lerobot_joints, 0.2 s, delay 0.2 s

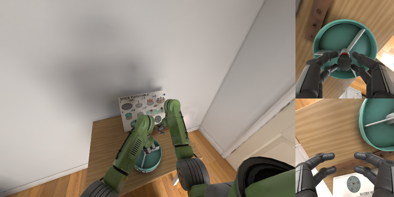R joints 6 -16 84 45 120 148 34, 500 -241 118, 0 0 -100, 17 99 0, 42, tips 19 -29 130, 18 29 131, -18 29 131, -18 -29 131. L joints -38 -16 96 24 132 131 -153, 421 -68 110, 0 0 -100, -80 -60 0, 33, tips 18 25 146, 18 -24 146, -18 -25 146, -18 26 146. Torso joints 741. Base. Camera 118 -19 751, 77 -16 -61, -20 -98 0
{"right_j1.pos": 5.8, "right_j2.pos": -15.6, "right_j3.pos": 83.7, "right_j4.pos": 44.7, "right_j5.pos": 119.9, "right_j6.pos": 148.0, "right_j7.pos": 33.7, "right_grip.pos": 33, "right_thumb_x.pos": 18.5, "right_thumb_y.pos": -29.4, "right_thumb_z.pos": 130.4, "right_index_x.pos": 18.4, "right_index_y.pos": 28.8, "right_index_z.pos": 130.5, "right_middle_x.pos": -18.4, "right_middle_y.pos": 29.1, "right_middle_z.pos": 130.7, "right_ring_x.pos": -18.4, "right_ring_y.pos": -28.7, "right_ring_z.pos": 130.6, "left_j1.pos": -38.1, "left_j2.pos": -16.0, "left_j3.pos": 96.4, "left_j4.pos": 23.6, "left_j5.pos": 132.1, "left_j6.pos": 131.0, "left_j7.pos": -152.7, "left_grip.pos": 26, "left_thumb_x.pos": 18.5, "left_thumb_y.pos": 25.3, "left_thumb_z.pos": 146.2, "left_index_x.pos": 18.4, "left_index_y.pos": -24.1, "left_index_z.pos": 146.4, "left_middle_x.pos": -18.4, "left_middle_y.pos": -25.3, "left_middle_z.pos": 145.9, "left_ring_x.pos": -18.4, "left_ring_y.pos": 25.7, "left_ring_z.pos": 146.1, "t1.pos": 741.2, "forward.pos": 0.0, "left.pos": 0.0, "turn_left.pos": 0.0}

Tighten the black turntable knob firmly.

{"right_j1.pos": 5.8, "right_j2.pos": -15.6, "right_j3.pos": 83.6, "right_j4.pos": 44.7, "right_j5.pos": 119.9, "right_j6.pos": 147.9, "right_j7.pos": 33.7, "right_grip.pos": 34, "right_thumb_x.pos": 18.5, "right_thumb_y.pos": -29.3, "right_thumb_z.pos": 130.4, "right_index_x.pos": 18.4, "right_index_y.pos": 28.6, "right_index_z.pos": 130.8, "right_middle_x.pos": -18.4, "right_middle_y.pos": 29.2, "right_middle_z.pos": 130.6, "right_ring_x.pos": -18.4, "right_ring_y.pos": -28.2, "right_ring_z.pos": 130.5, "left_j1.pos": -37.9, "left_j2.pos": -15.3, "left_j3.pos": 91.2, "left_j4.pos": 30.9, "left_j5.pos": 129.2, "left_j6.pos": 135.9, "left_j7.pos": -120.8, "left_grip.pos": 26, "left_thumb_x.pos": 18.8, "left_thumb_y.pos": 25.2, "left_thumb_z.pos": 146.6, "left_index_x.pos": 18.4, "left_index_y.pos": -24.5, "left_index_z.pos": 146.7, "left_middle_x.pos": -18.4, "left_middle_y.pos": -25.0, "left_middle_z.pos": 146.3, "left_ring_x.pos": -18.4, "left_ring_y.pos": 24.8, "left_ring_z.pos": 146.5, "t1.pos": 741.3, "forward.pos": 0.0, "left.pos": 0.0, "turn_left.pos": 0.0}
